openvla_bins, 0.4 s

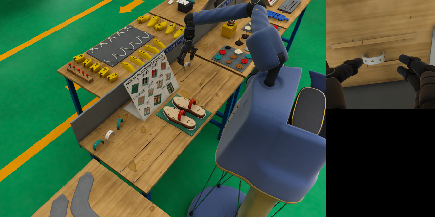R 182 -372 2192, -3 67 74, -75 48 -46, 83, tips 0 -54 176, 15 52 178, -15 52 178. Base. Camera 1484, 0 -67 -74

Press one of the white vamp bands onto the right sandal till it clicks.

130 123 151 127 129 126 140 128 128 128 128 128 128 128 128 128 128 128 128
